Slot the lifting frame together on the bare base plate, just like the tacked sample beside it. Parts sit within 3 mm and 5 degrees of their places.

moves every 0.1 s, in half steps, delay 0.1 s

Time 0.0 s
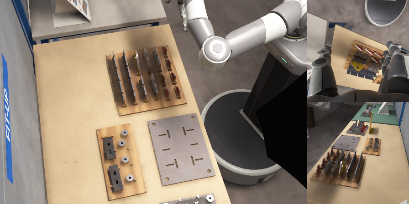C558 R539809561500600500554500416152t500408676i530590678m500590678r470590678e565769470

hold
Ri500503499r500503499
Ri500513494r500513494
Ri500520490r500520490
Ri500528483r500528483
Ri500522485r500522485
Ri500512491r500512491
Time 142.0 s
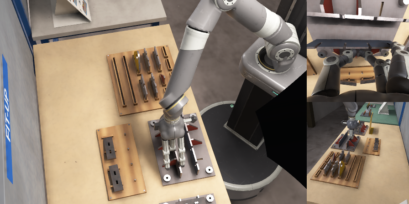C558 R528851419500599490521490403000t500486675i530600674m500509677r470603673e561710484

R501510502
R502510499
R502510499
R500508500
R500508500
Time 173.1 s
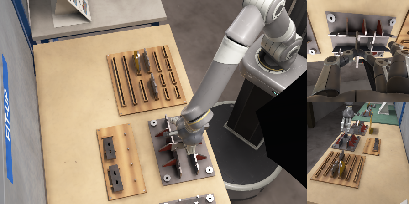C558 R543834413498599513479487597000t500487675i530595676m500508677r470600675e588695459

R500500503
R500504503
R500508503
R500510500
R500510500
R500508500
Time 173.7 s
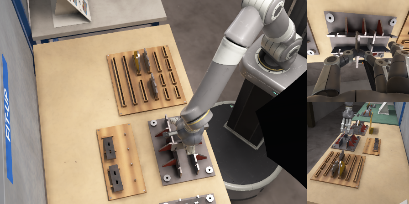C558 R543836413498599513479487597000t500487675i530595676m500508677r470600675e587696458

R501508502499500498500
R501510502
R500510500
R500508500
R500508500
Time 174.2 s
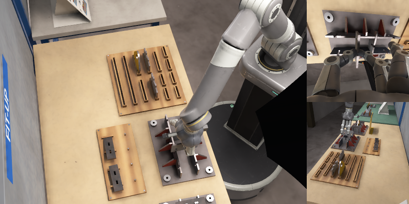C558 R543839413498599512479488597000t500487675i530595676m500508677r470600675e586698457

R500508500
R500508500
R500510500
R500510500
R500508500
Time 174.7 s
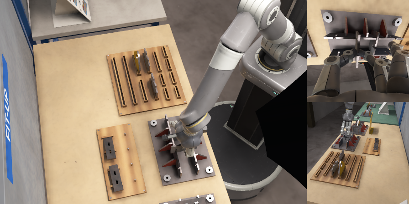C558 R543842413498599512479488597000t500487675i530595676m500508677r470600675e584699456

R500508500
R500508500
R502508499501500502500
R502508499504500502500
R502508499507500502500
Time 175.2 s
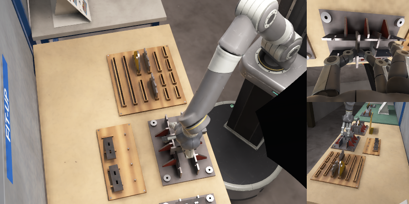C558 R543845413498599512479487597000t500487675i530595676m500508677r470600675e583700454

R500508500507500502500
R500506500506500501500e494510489
R500504500506500501500e493510490
R500506500507500502500
R502508499507500502500
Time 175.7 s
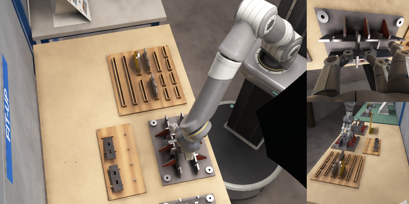C558 R543847413497598518479482596000t500487675i530595676m500508677r470600675e583703450

R502508499508500501500m500467480
R500508500508500501500
R500508500507500502500
R500508500507500502500
R500508500506500501500
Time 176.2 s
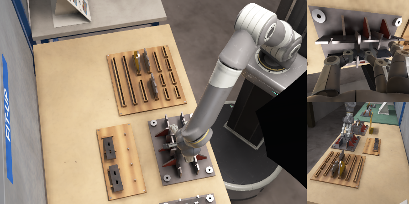C558 R543850413495597525480475595000t500488675i530595676m500508677r470600675e583705446

R500510500506500501500
R500512500
R500512500
R500508500
hold
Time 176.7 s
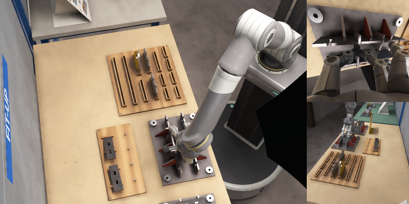C558 R543852413494596528480471594000t500488674i530595676m500509677r470600675e582708442

hold
Rt500512495m500482491
Rt500499500m500499500
R500500500t500498500m500501500
R498498501t500497500m500502500
R500486500t500496500m500502499
R501470502t500494500i500509496m500506499r500507496
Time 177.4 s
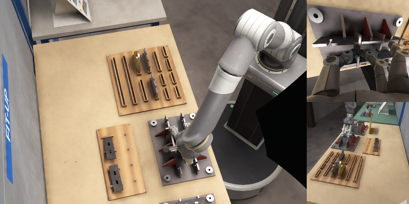C558 R543852413494596528480471594002t500486675i530595676m500512678r470600675e582708442

R499456506500498500500t500493501i500517491m500506500r500514491
R495448514500492500500t500497501i500520488r500514491
R488454531499482498500t500499501i500519487r500513490
R483468550499472498500t500500501i500513490r500513490
R476478568496464498500i500509493r500510492
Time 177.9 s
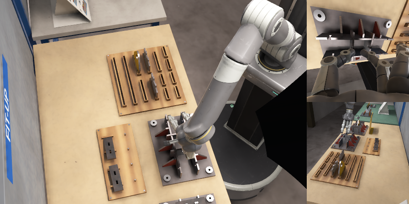C558 R542841416492596527473472592014t500480675i530615665m500517677r470614666e587701449

R473484578496458498500
R471486582496454498500i500505496r500502498e506472565
R471488582496454498500
R471490582498456497500i500502498r500501499
R471492582498456497500
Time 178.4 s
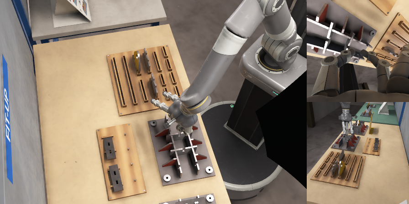C558 R534836437485597519438476575015t500480676i530624658m500518678r470624658e590692466

R471494582498456497500
R472496583496456495500
R471496582496454495500
R469498583498454497500
R470498580499456496500
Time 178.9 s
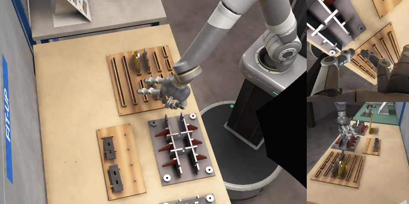C558 R526835459483598508411481542015t500480676i530625657m500518678r470624657e591688482

R470500577499458496500
R469502578499456496500e484510572
R470504580499456496500e483514578
R471510579499458496500
R474514569501462494500
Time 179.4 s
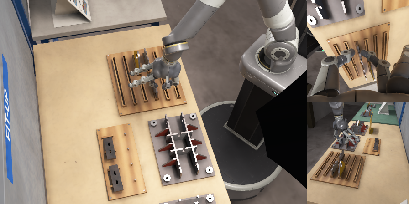C558 R518835481485599500401485501015t500480676i530625657m500518678r470624657e587690501

R483528550502470496500
R488542534502482499500
R495554516500492500500
R498560504
R499550498
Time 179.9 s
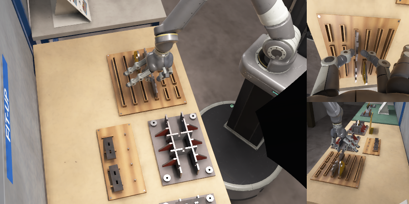C558 R513845494488599497403488477015t500480676i530625657m500518678r470624657e579697512

R502534499
R503520500
R500512500
R500506500
hold
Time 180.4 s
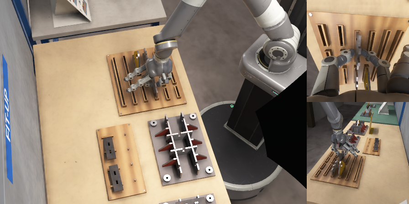C558 R513854494488599497403488477015t500480676i530625657m500518678r470624657e572702511

hold
hold
Rt500504500m500498501
R500502500t500505500m500496501
Rt500505500
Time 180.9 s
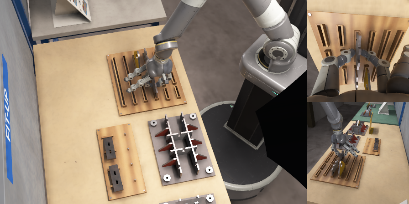C558 R513854494488599497403488477013t500481676i530625657m500517678r470624657e572702511

Rt500505500m500494500
Rt500505500m500494500
Rt500505500m500494500
Rt500505498i500499501m500492497
R500498500t500513493i500495505m500478488r500494505
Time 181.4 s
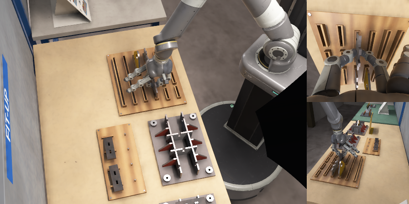C558 R513854494488599497403488477002t500486677i530625657m500512680r470624657e572702511

R500490500t500522488i500493506m500466479r500493506
R499476498t500524487i500492506m500463477r500492506
R502458496500504500500t500525487i500491507r500492506
R507446490500510500500i500494504r500492506
R512448473500524500500i500497502r500492505
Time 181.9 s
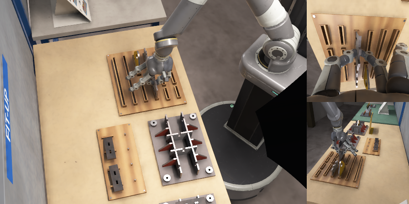C558 R514848493488599498403488480000t500488675i530611668m500510678r470614665e576699511

R517458460500538500500i500499500r500492505
R523466448500548500500i500502499r500492505
R527470445500552500500r500492505e528478447
R528474444500554500500r500492505
R528476444500554500500
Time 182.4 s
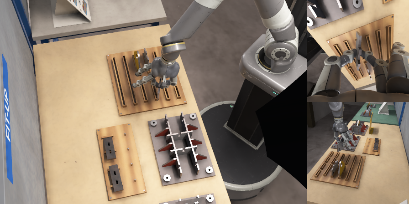C558 R519838481487599503403487521000t500488675i530606672m500510678r470602673e585691498

R525478444500554500500
R527480442500554500500
R527482442500556500500
R527484442500556500500
R527486442500554500500
